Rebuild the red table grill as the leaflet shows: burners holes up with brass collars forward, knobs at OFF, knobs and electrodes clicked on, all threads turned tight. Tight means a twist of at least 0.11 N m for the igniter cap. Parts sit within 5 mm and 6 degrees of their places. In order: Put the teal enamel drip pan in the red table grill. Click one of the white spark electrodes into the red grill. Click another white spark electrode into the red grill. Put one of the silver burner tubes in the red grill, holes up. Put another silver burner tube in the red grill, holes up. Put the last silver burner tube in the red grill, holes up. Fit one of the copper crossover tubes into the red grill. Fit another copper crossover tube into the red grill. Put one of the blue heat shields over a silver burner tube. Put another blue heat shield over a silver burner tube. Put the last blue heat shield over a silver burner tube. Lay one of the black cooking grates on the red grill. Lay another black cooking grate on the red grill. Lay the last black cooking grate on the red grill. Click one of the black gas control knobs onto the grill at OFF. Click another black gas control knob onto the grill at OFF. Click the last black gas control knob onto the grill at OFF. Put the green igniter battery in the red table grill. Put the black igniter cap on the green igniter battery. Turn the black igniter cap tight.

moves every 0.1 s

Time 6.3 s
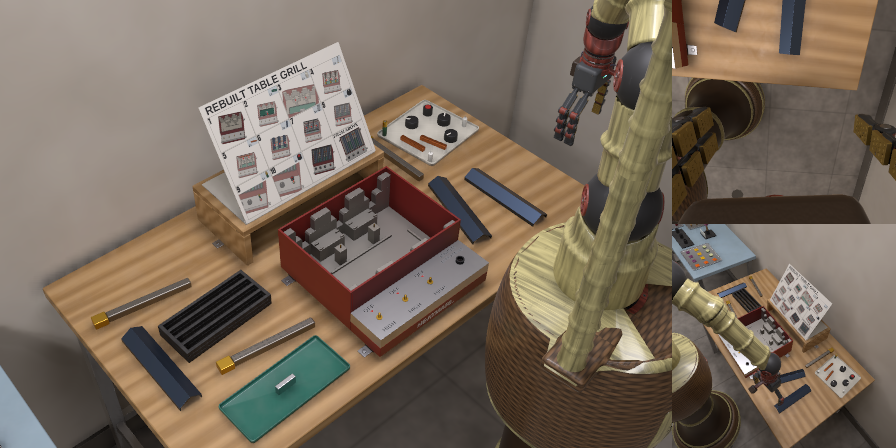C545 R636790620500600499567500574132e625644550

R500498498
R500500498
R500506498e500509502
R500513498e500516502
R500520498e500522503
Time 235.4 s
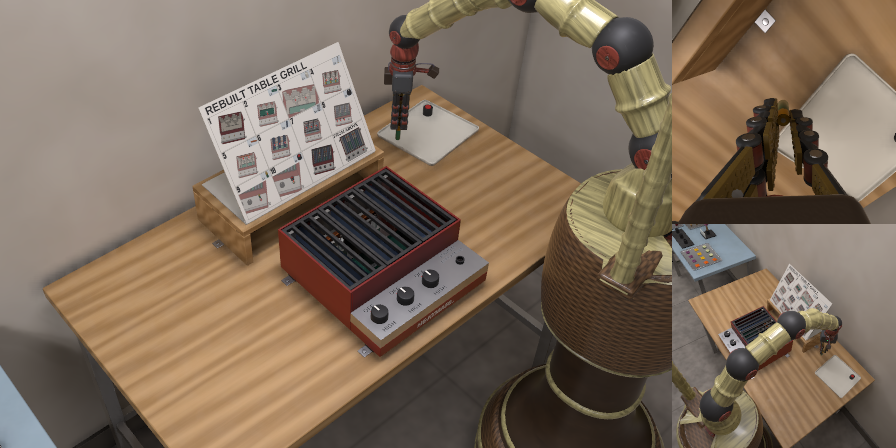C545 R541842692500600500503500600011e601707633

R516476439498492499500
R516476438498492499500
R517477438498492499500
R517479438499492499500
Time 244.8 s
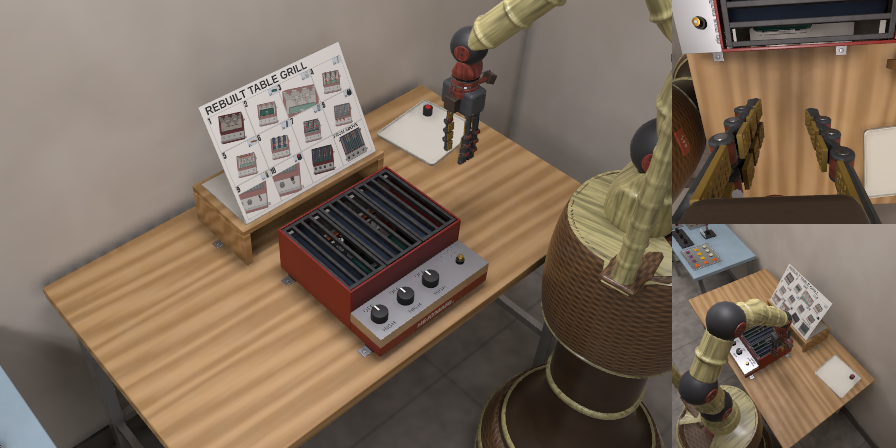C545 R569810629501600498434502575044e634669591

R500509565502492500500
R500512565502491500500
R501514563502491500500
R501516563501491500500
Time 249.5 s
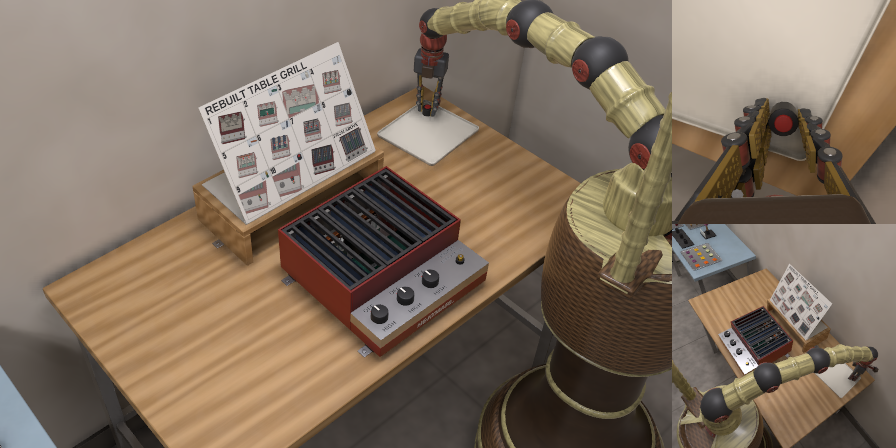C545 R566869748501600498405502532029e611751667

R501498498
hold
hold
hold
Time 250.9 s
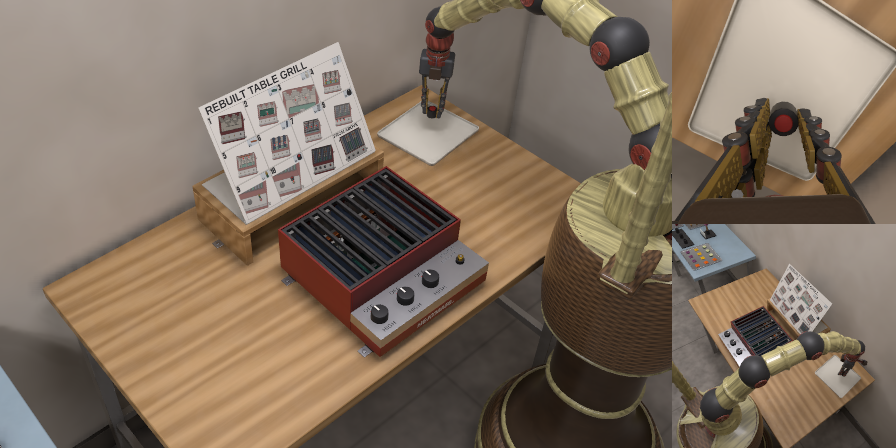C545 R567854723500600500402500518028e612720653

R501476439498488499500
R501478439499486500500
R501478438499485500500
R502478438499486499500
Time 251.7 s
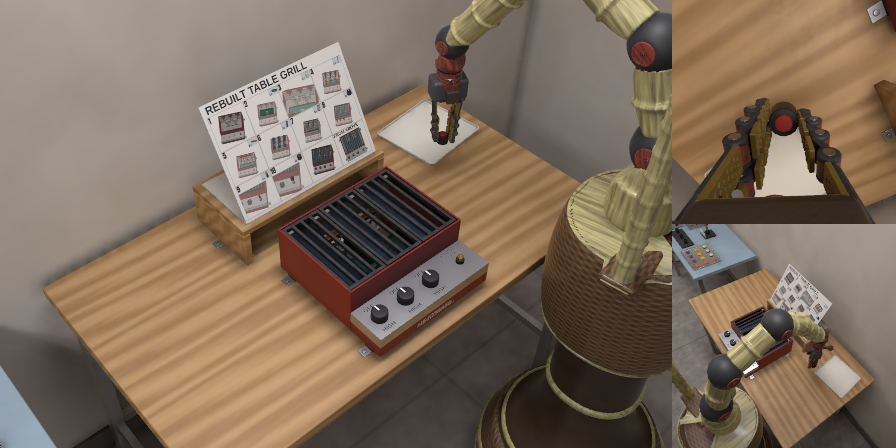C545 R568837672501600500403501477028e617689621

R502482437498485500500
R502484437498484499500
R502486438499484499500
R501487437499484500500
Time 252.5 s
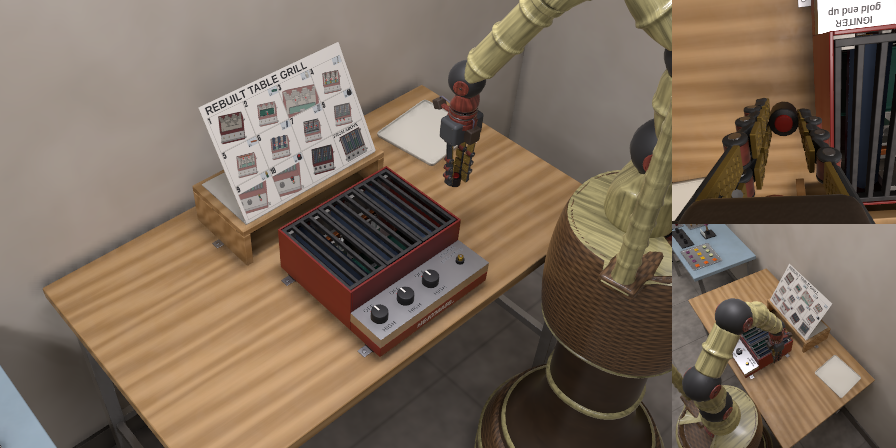C545 R570827618501600501422502437028e626674590

R501499436499487500500
R501504436498487500500
R502513439498488500500
R502522444498489500500
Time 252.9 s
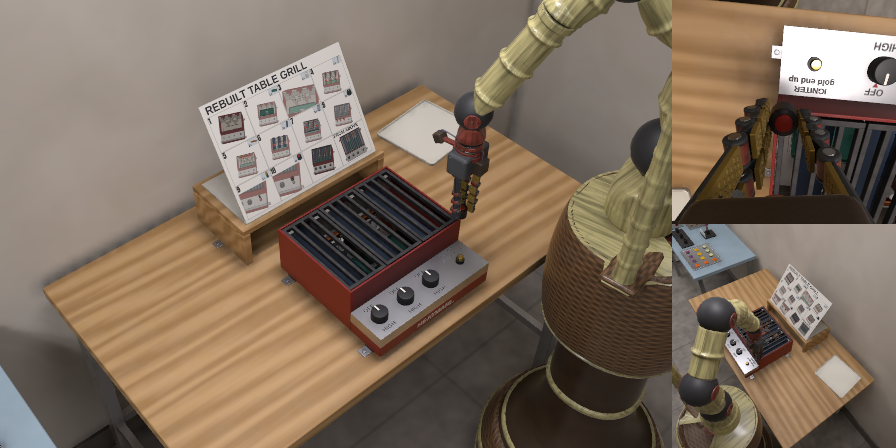C545 R571829592502600502435502424028e627673579

R501529458498491500500
R501532474498493500500
R500526488
R500517496499498501500
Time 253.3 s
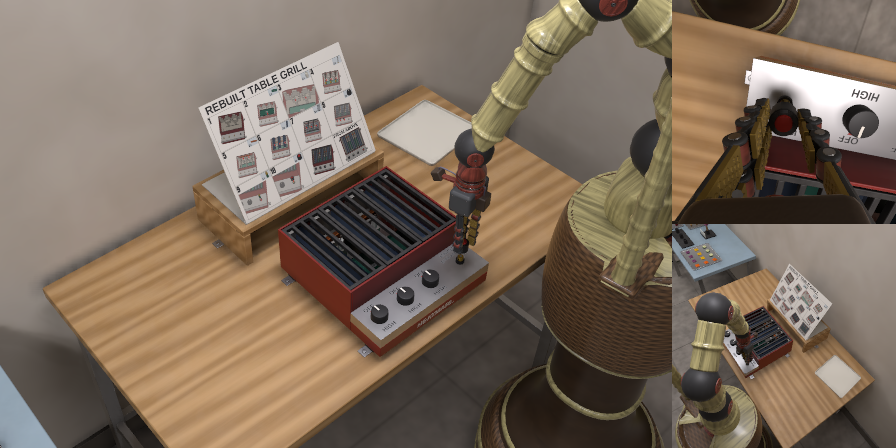C545 R571842579502600501443502418028e617679575

R500507499
hold
hold
hold
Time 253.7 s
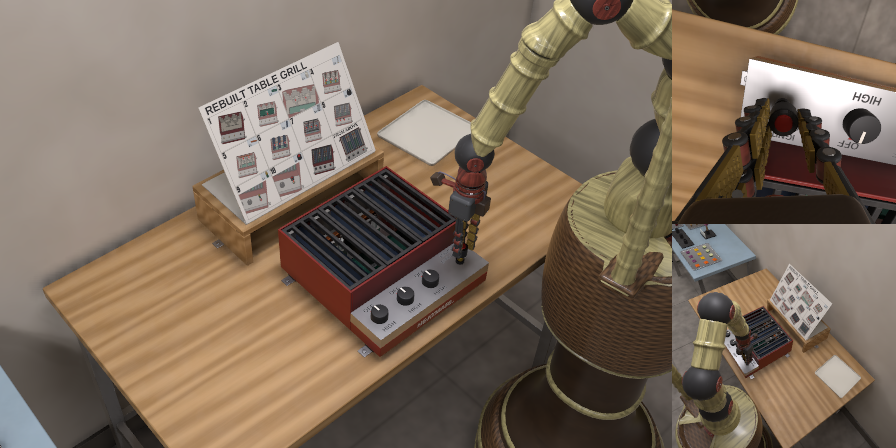C545 R571844579501600500444501417028e616680575

hold
hold
R502499501
R502499502
hold
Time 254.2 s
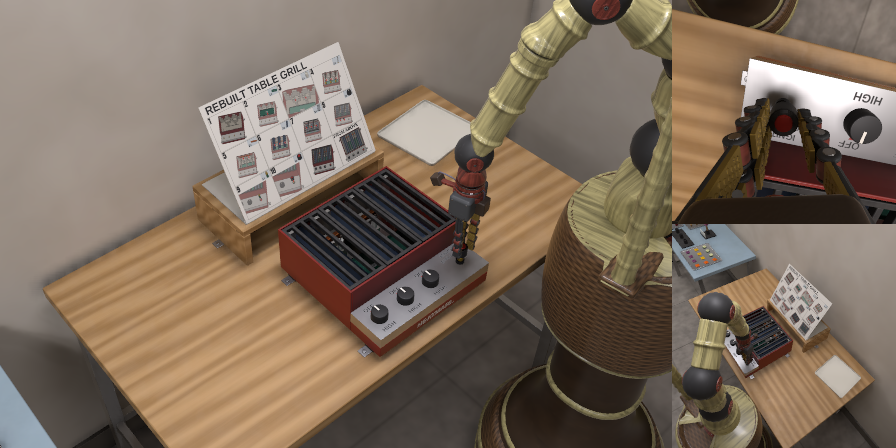C545 R571844579502600500444501417028e615681576

hold
hold
R502500499
R503503499
R503507500
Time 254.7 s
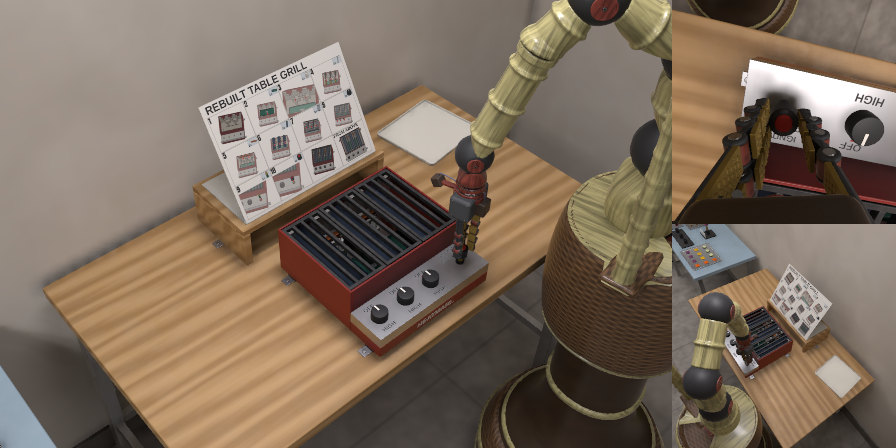C545 R571846579502600500444501417028e615681576

R502509500
R501509500
R500507500
R501504500
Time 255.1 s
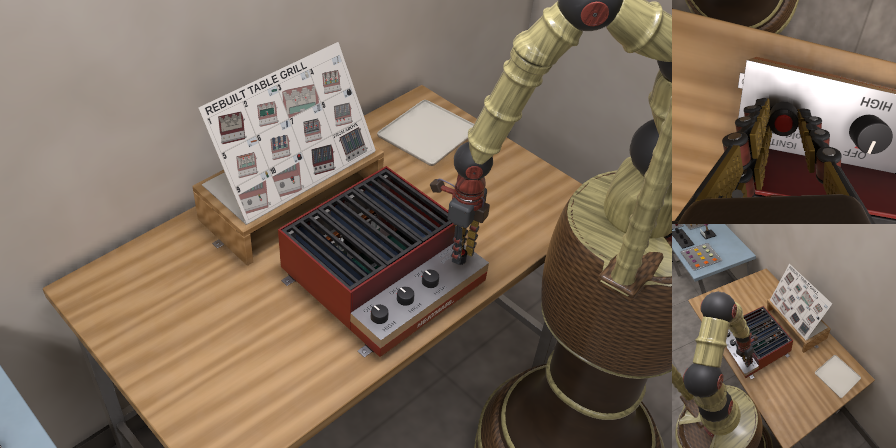C545 R571850579502600500444501417028e612684576

R502502500
hold
hold
hold
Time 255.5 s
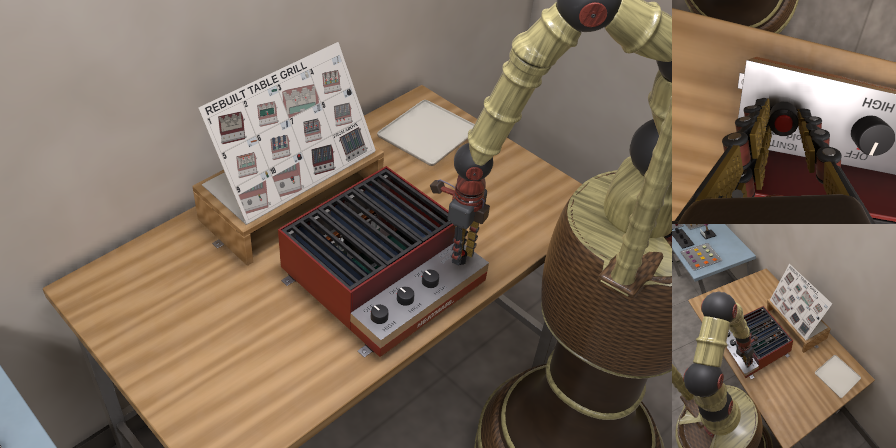C545 R571850579501600500444501417028e611684576

hold
R502499500
R502500500500502500500
R502500499500511500500
R502500499500524500500
R502500499501539500500
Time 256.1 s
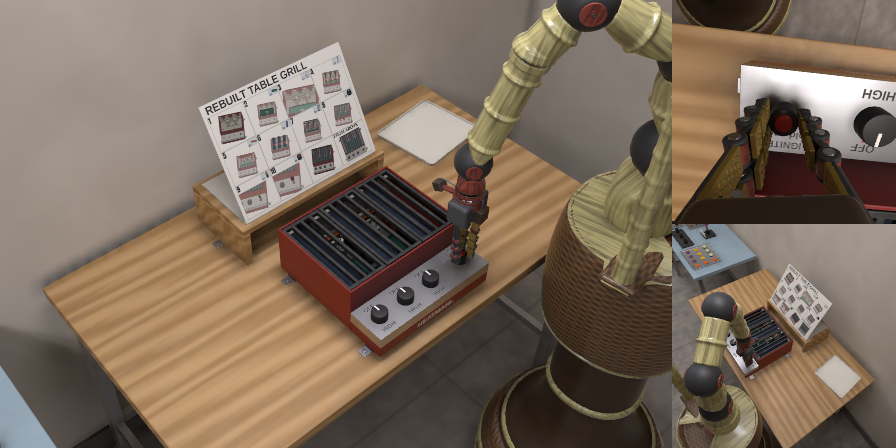C545 R571850579501600500431501428028e611684576

R502500499501551500500
R502500499501556500500
R502500499500557500500
R502500499500557500500
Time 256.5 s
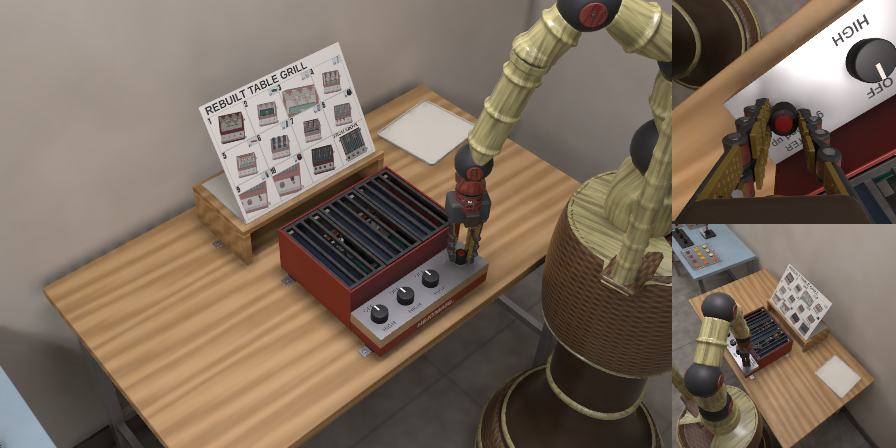C545 R571850580501600500400501496028e611684576

R502500499500558500500
R502500499501558500500
R502500499501558500500
R502500499500557500500
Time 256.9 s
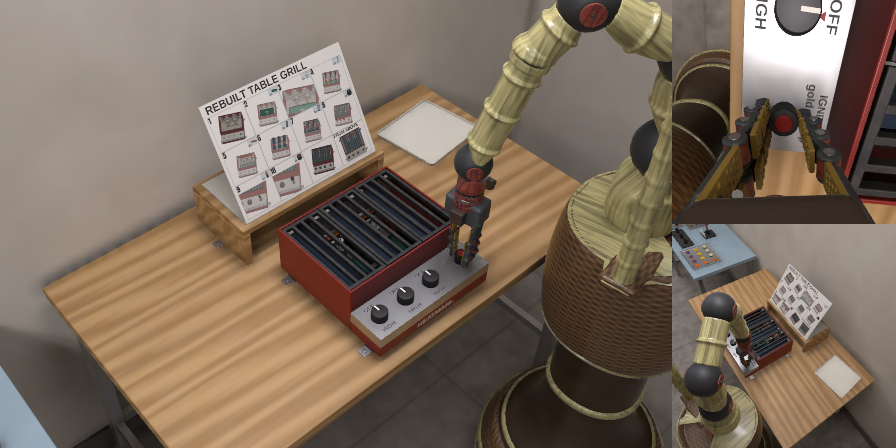C545 R571850580502600501430501572028e611685576

R502499499500557501500
R501499499500557501500
R501499499501558500500
R501499499501558500500
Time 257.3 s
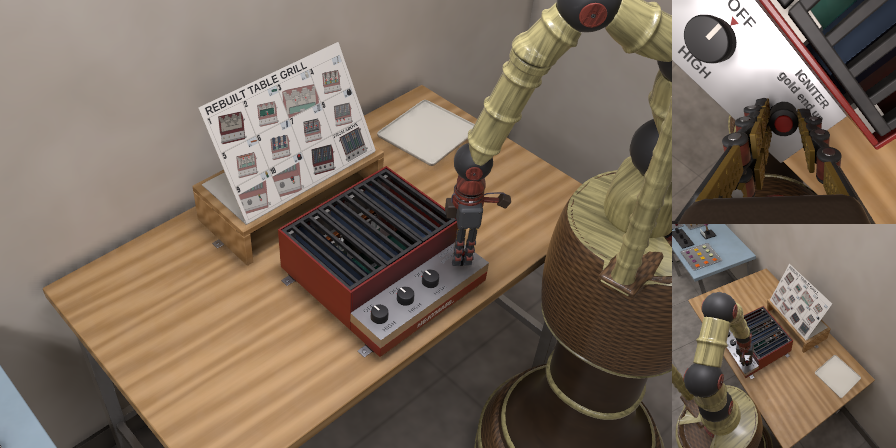C545 R571850580502600500506500600028e611685576

R501499499501558501500
R501499499501558501500
R501499499501557500500
R501499499501557500500
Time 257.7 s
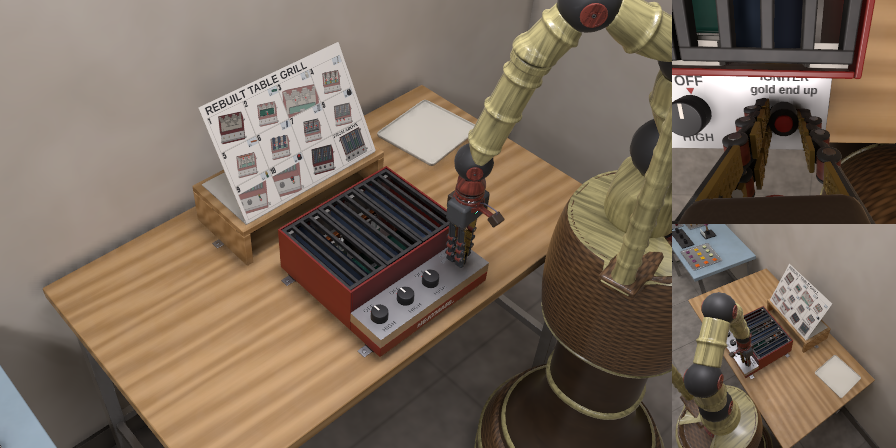C545 R571851579501600500578499563028e611685576

R501499499501558500500
R501499499501558500500
R501499499500557500500
R501499500500557500500
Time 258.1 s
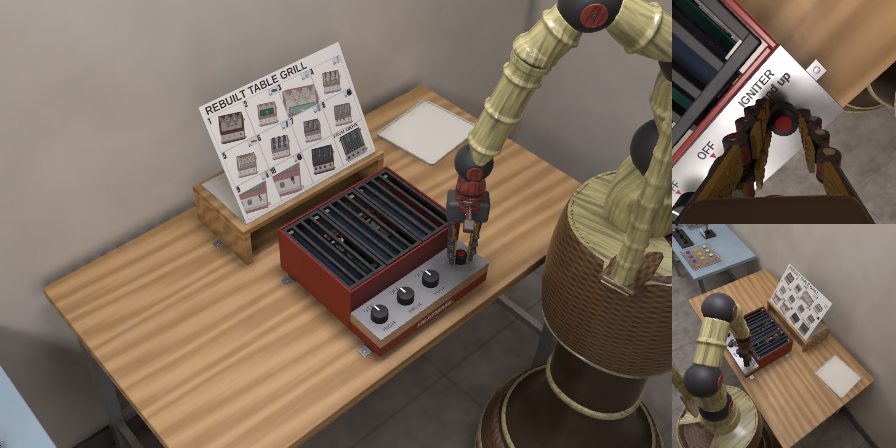C545 R571851579501600500599499485028e611685576

R501499500501558500500
R501499500501558500500
R501499500501555500500
R501498500501545500500
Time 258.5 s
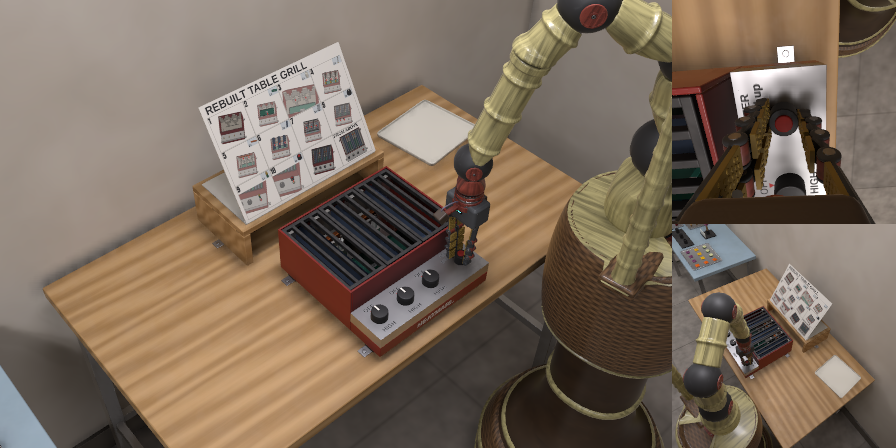C545 R571851579502600500555499417028e611685576

R501498500501533500510
R502498500500518500500
hold
hold
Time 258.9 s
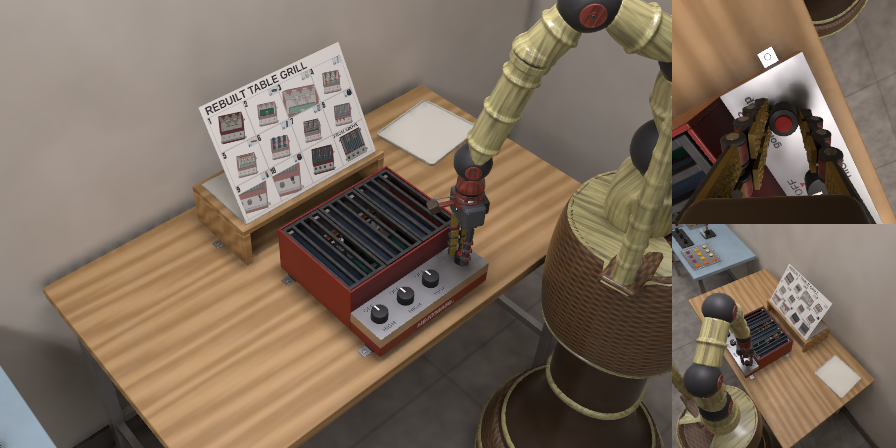C545 R571851579502600500527499404033e611685576

R501499500
R501499500501500500500
hold
hold
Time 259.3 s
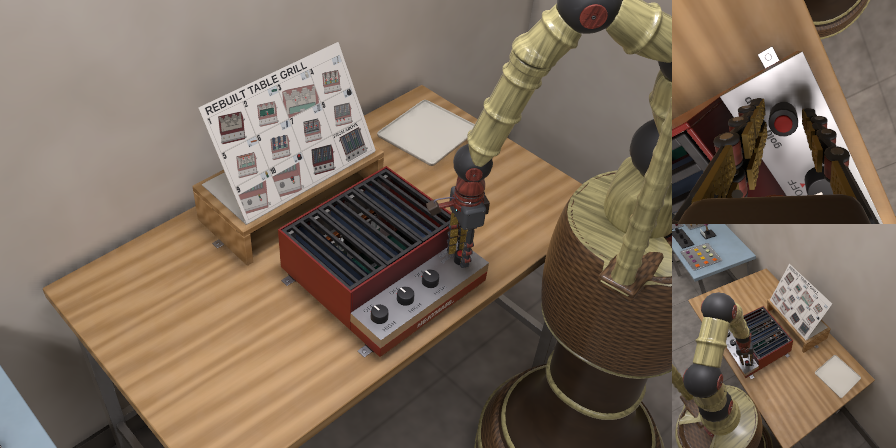C545 R571851579502600501527500404038e611685576

hold
hold
hold
R502498500
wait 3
R501499500500488500500
R501499500499475500500
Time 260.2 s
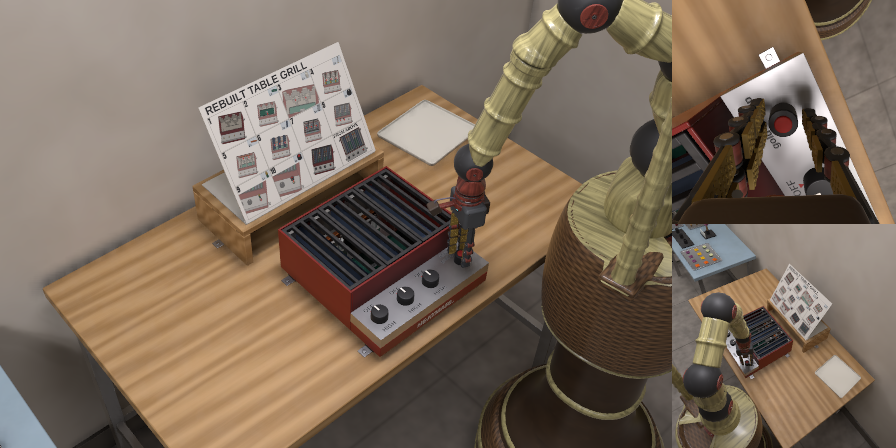C545 R571851579502600501533500406038e611685576

R501498500499462500500
R502498500499452500500
R502498500499447500500
R502499500499446500500
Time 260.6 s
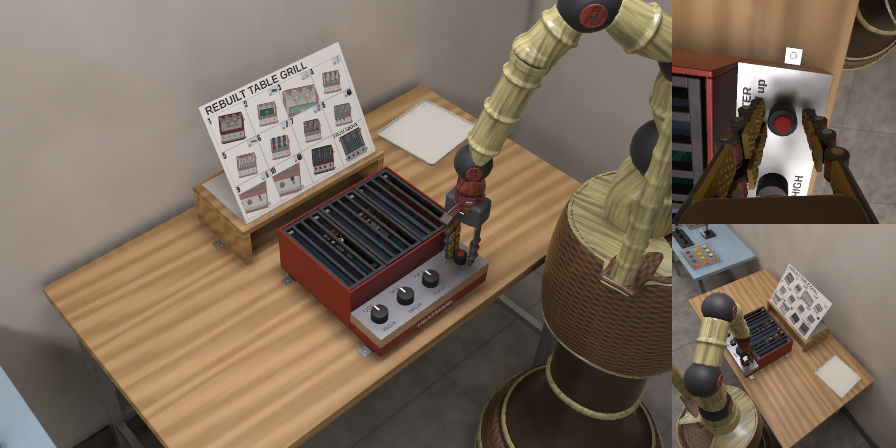C545 R571851579502600500583498445038e611685576

R501499500500446500500
R501498500500446500500e500502499
R501498500499446500500
R502498500499447500500
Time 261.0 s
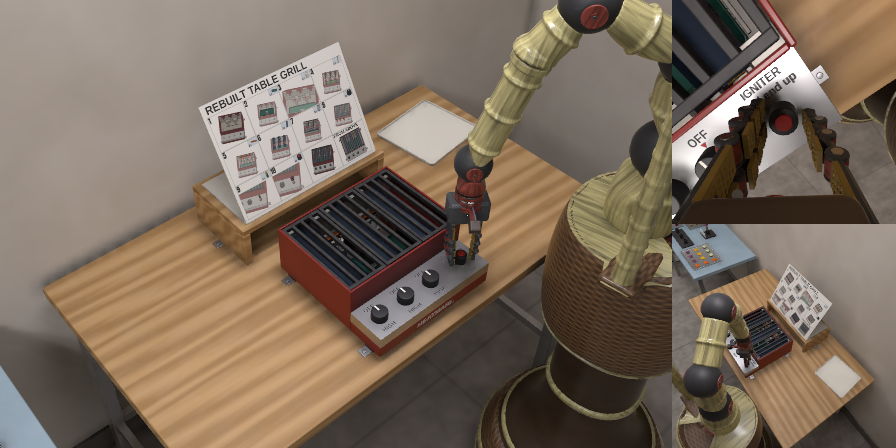C545 R571851579502600501598498521038e612685576

R501498500499447500500
R501499500499446500500
R501499500499446500500
R502499500500446500500
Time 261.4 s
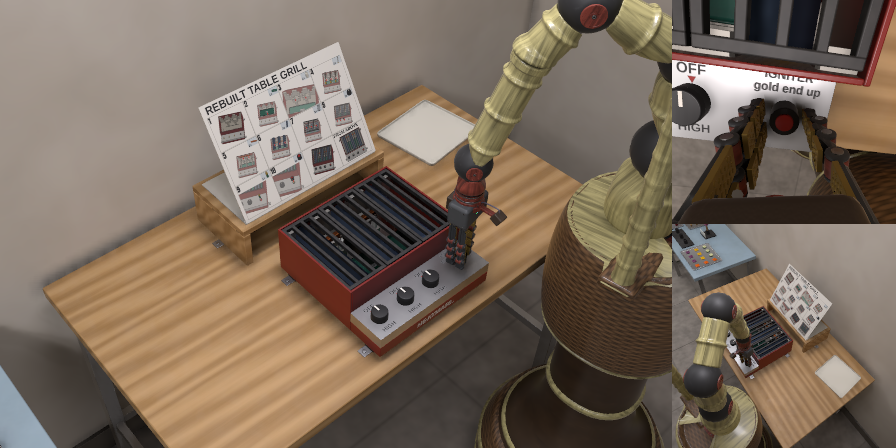C545 R571851579502600500555499584038e611685576

R502498500500446500500
R501498500499446500500
R501498501499446500500
R501499501500446500500
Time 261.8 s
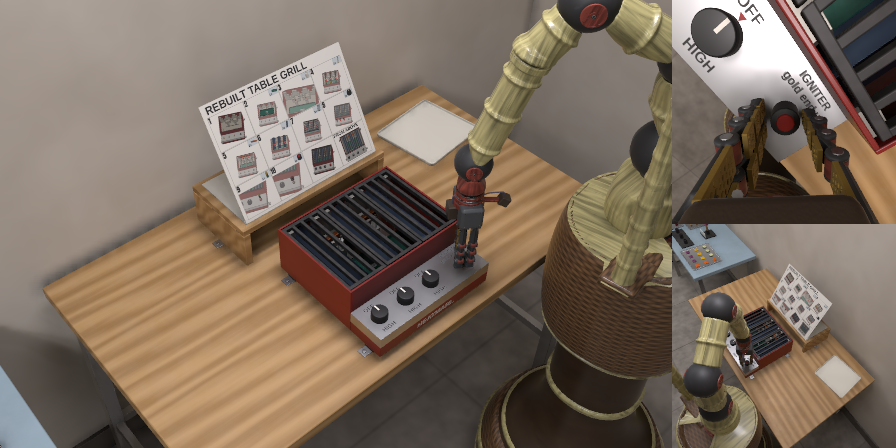C545 R571851579502600500479500598038e611685576

R501499500500447500500
R501499499499447500500
R502498500499446500500
R502498500500446500500
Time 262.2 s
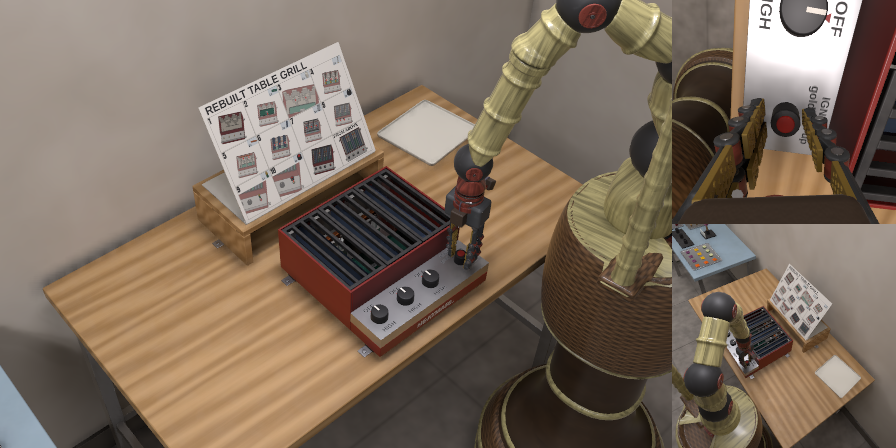C545 R571851579502600500416502554038e611685576

R501498500500446500500
R501498500499446500500
R501498500499446500500
R501499500499446500500
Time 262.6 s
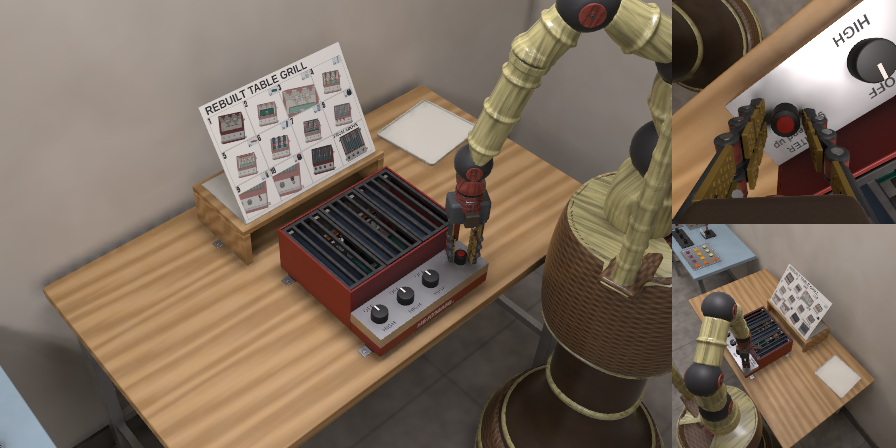C545 R571851579502600500402502478038e611685576

R501499500499447500500
R501498500500448500500
R501498500500456501500
R501498500499468501500
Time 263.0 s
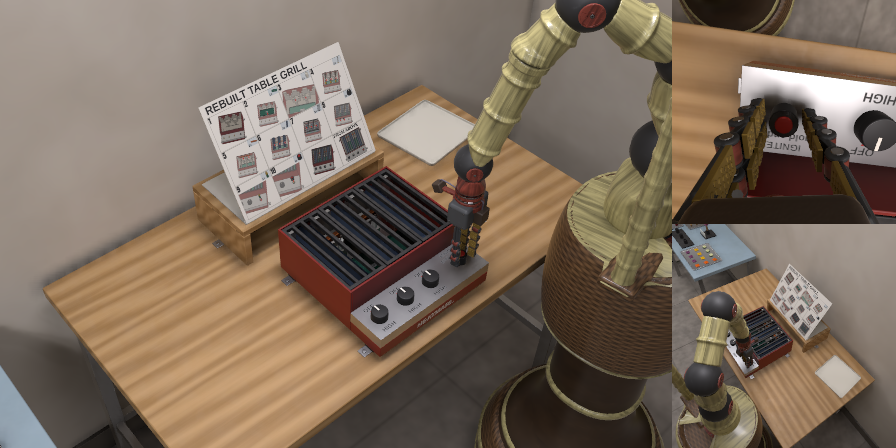C545 R571851579502600501442502418038e610684576

R502499501499483500500
R502499501500494500500
R501499500
R501498499500500500481
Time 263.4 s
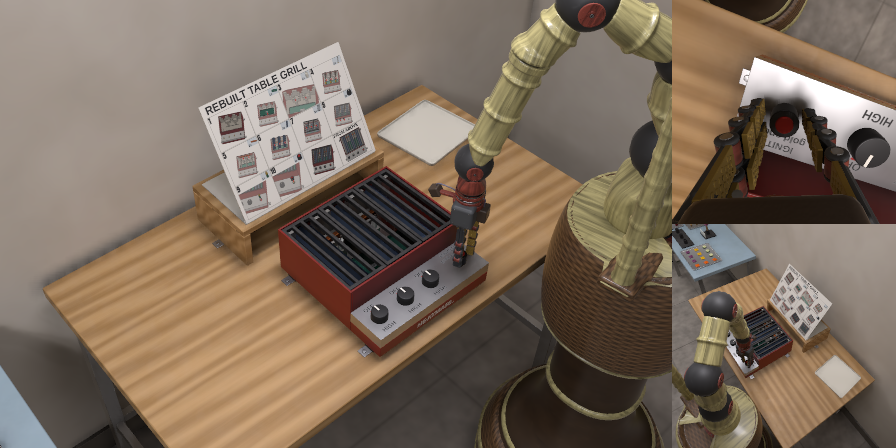C545 R571851579502600500456501410038e610684576

hold
hold
hold
hold
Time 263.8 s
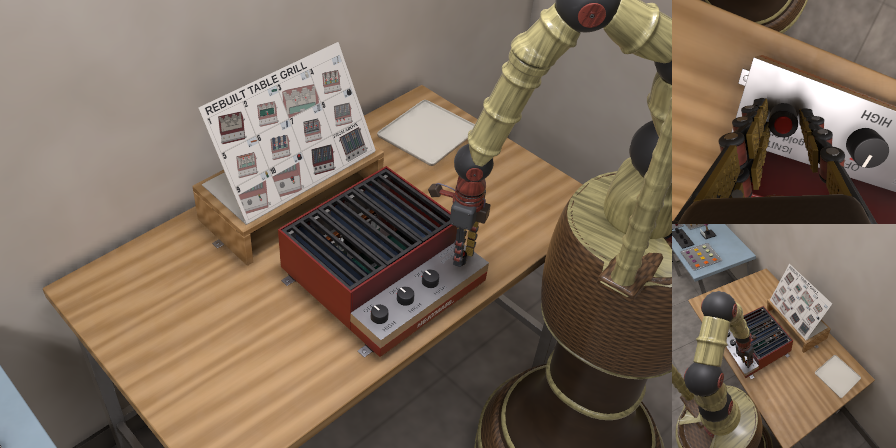C545 R571851579502600500456501410029e610684576

hold
hold
hold
hold
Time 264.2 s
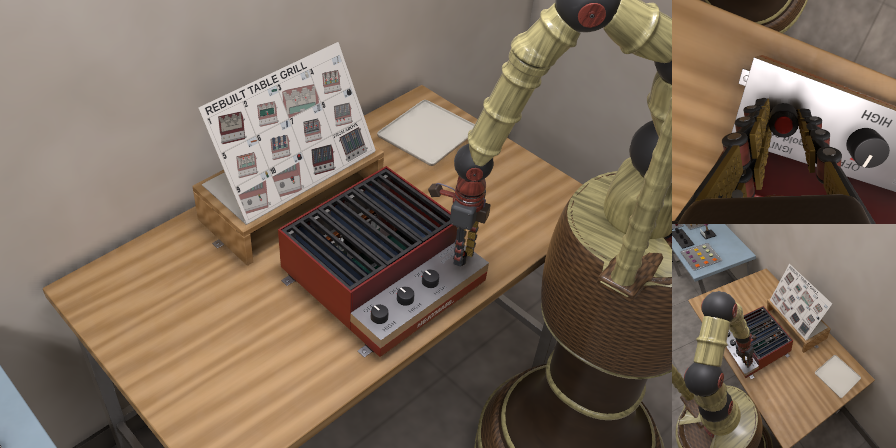C545 R571851579502600500456501410028e610684576

hold
R501498500501512500500
R501498500501525500500
R501498500501539500500
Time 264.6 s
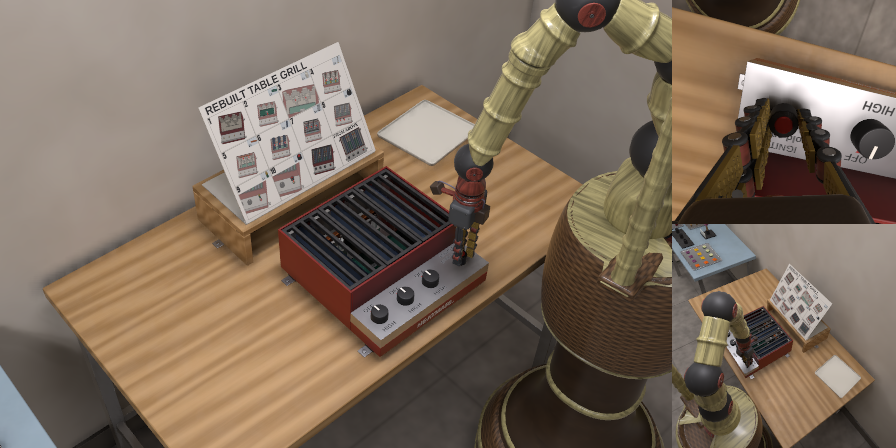C545 R571851579502600500441501419028e610684576

R501498500501548500500
R502498500501553500500
R502498501501553500500
R502498501501554500500
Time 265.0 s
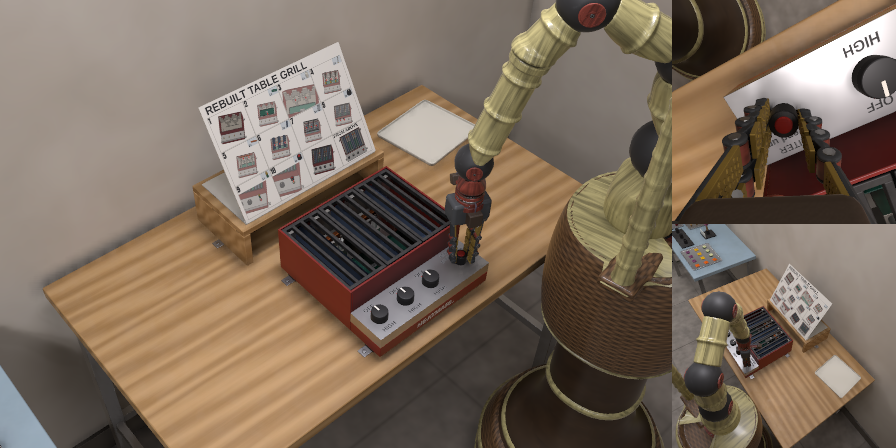C545 R571851579501600500402501480028e611684576

R502498501501554499500
R503498501501554499500
R503498500501554500500
R503498500501554499500
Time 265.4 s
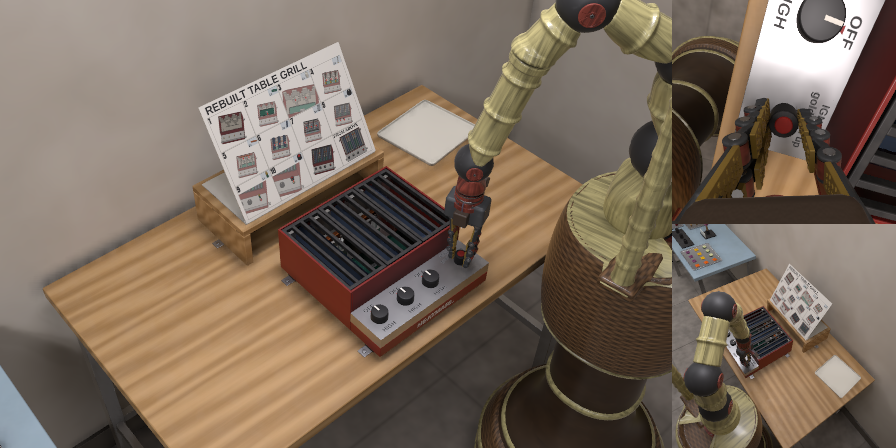C545 R571851579501600500417500556028e611684576

R503498500500554499500
R503498500500554500500
R504498500501554500500
R504498499501554500500
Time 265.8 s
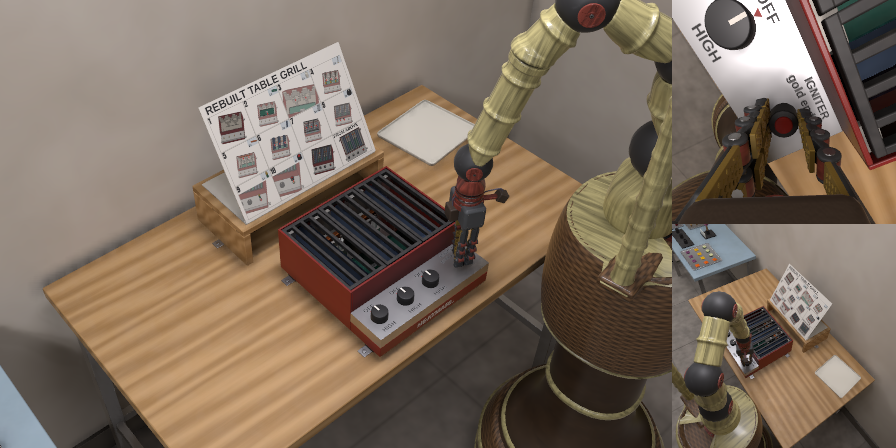C545 R571851579501600500482500598028e611685576

R504498499500554500500
R504498499500553500500
R503498499500553499500
R503498499500554499500
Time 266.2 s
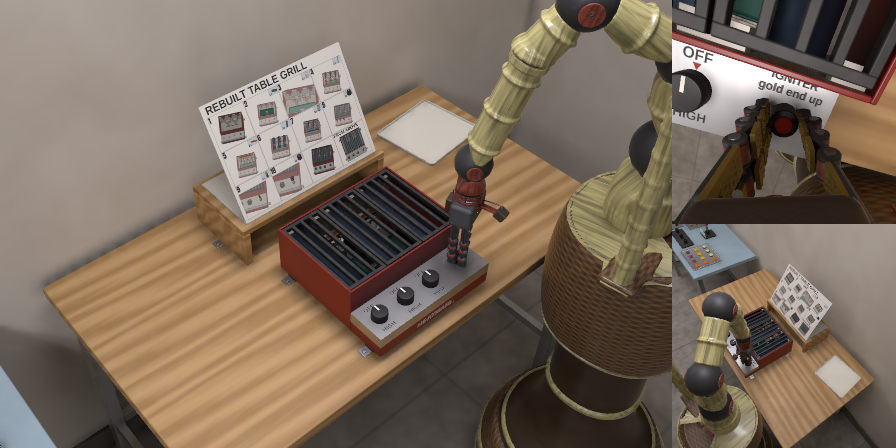C545 R571851580501600500556499583028e611685576

R503497498500554500500
R503497498501554500500
R503497498501554500500
R502497498500554500500
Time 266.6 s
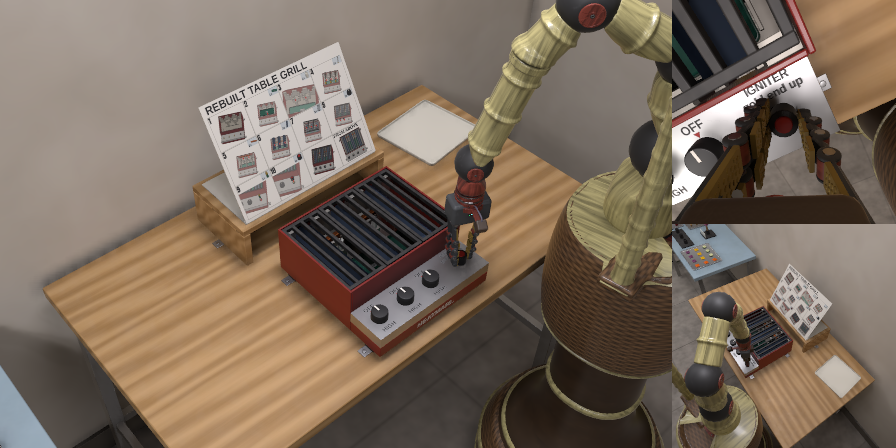C545 R571851580501600501598499518028e611685576

R502497498499554500500
R502497498500554500500
R502497498500554500500
R502497498500554500500
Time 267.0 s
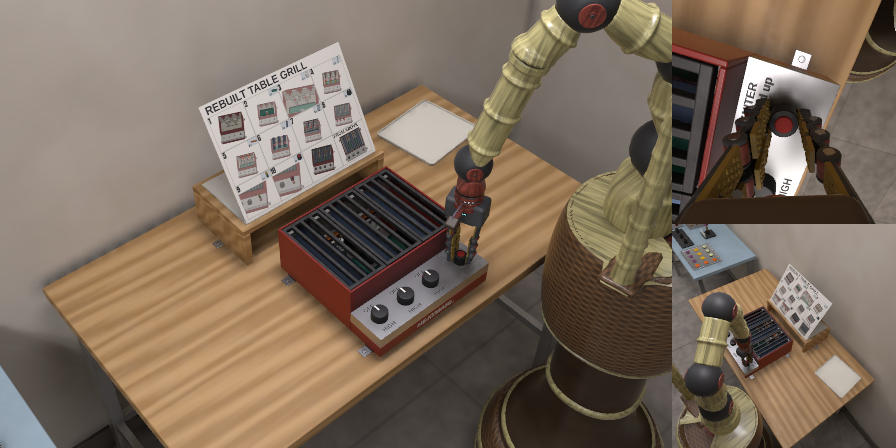C545 R571851580502600501582499443028e611685576

R501497499500552501500
R501497499500543501500
R501497499500532501510
R501497499501518501500
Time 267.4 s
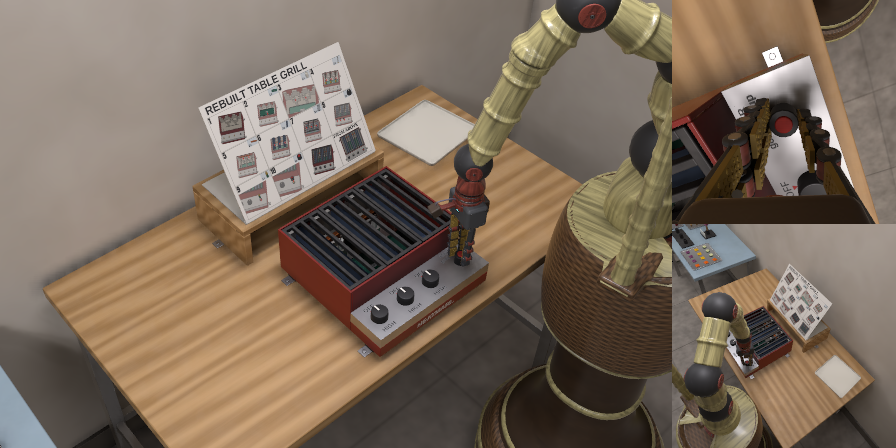C545 R571851580502600500532499405028e611685576

hold
R501497499500501500500
hold
hold
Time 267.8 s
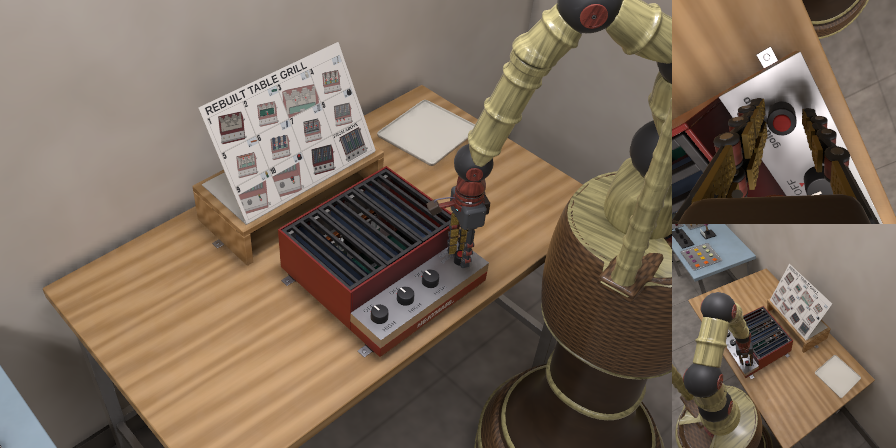C545 R571851579502600500526500403038e611685576

hold
hold
hold
R502498500500488500500
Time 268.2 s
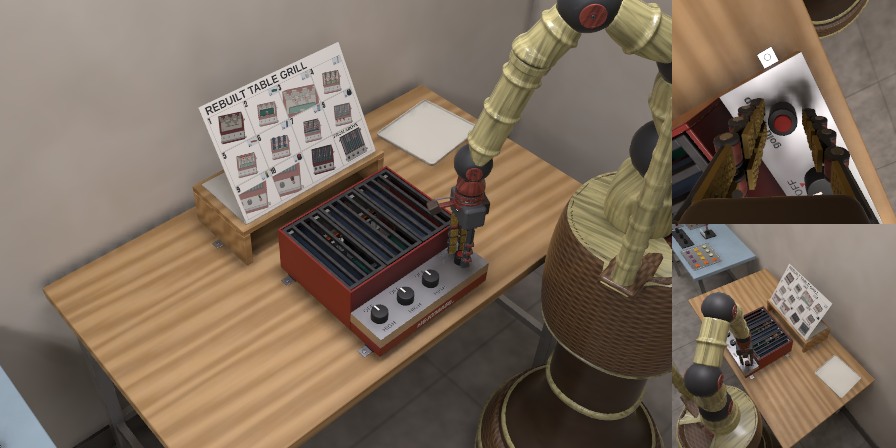C545 R571851579502600500528500404038e611685576

R502498500500475500500
R501499500500464500500
R501499500499457500500
R501498500499453500500
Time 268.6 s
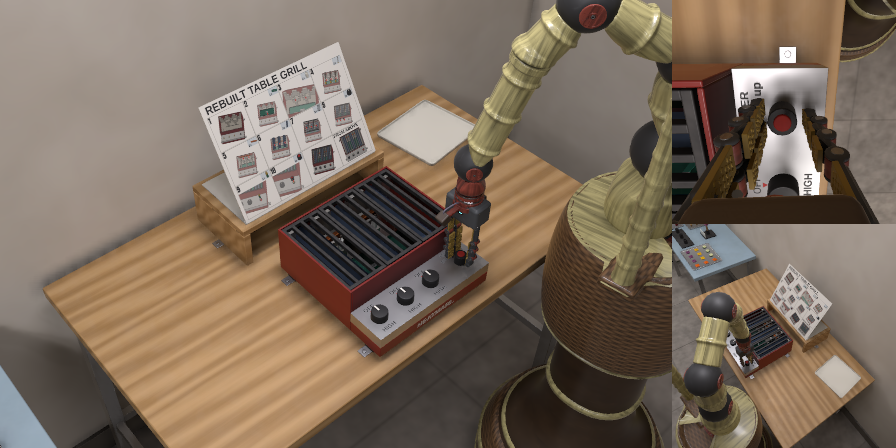C545 R571851579502600500574499433038e611685576

R501498501499452500500
R501498500500452500500
R502498500500452500500
R502498500499452500500
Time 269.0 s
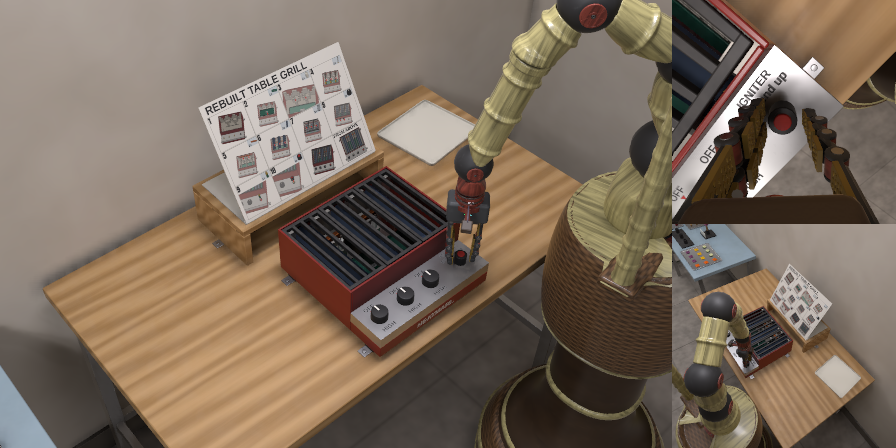C545 R572851579502600501600498497038e611685576

R501499500499452500500
R501499500499452500500
R501498500499452500500
R501498501500452500500
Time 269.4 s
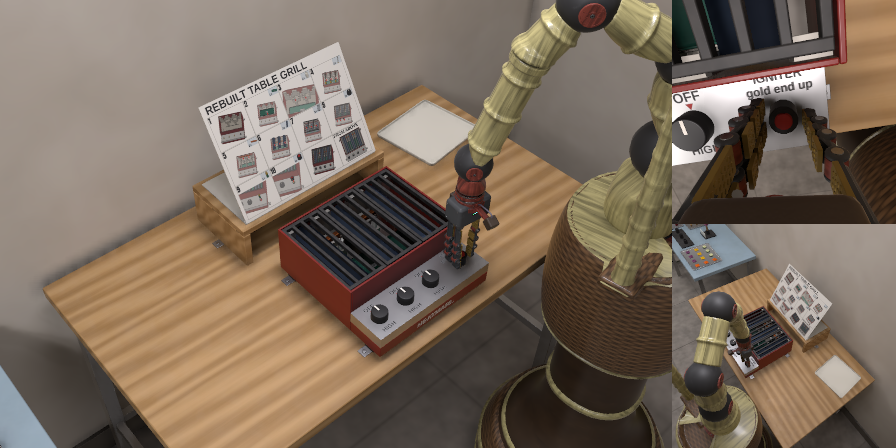C545 R571851579502600500578498563038e611685576

R501498500500453500500
R501499500499460500500
R501499500499469500500
R501499501500483500500
